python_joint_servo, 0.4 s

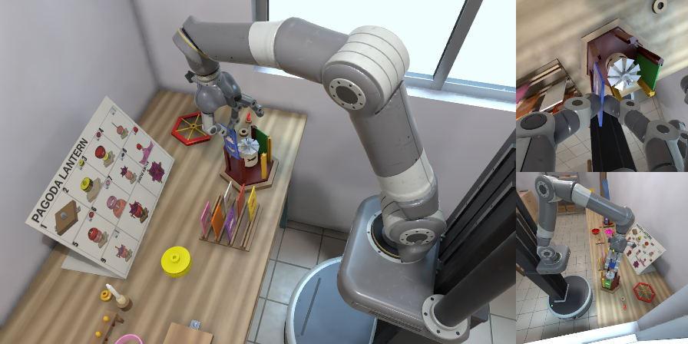R joints -19 21 -36 95 -20 87 70, 556 -110 236, -12 -9 -99, -37 -92 13, 0, tips 0 -12 175, 30 96 176, 0 8 177, -30 95 176. Torso joints 680. Base. Camera 190 511 970, 25 -55 -79, -92 -38 -2
arm.servo_j([-0.338, 0.361, -0.626, 1.651, -0.351, 1.527, 1.216])
arm.gripper.move(0.000)
arm.move_thumb(0.000, -0.012, 0.175)
arm.move_index(0.030, 0.096, 0.176)
arm.move_middle(0.000, 0.008, 0.177)
arm.move_ring(-0.030, 0.095, 0.176)
torso.move(0.680)
base.move(0.000, 0.000, 0.000)

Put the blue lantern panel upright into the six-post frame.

arm.servo_j([-0.376, 0.339, -0.625, 1.810, -0.278, 1.269, 1.352])
arm.move_thumb(0.000, 0.000, 0.170)
arm.move_middle(0.000, -0.011, 0.168)
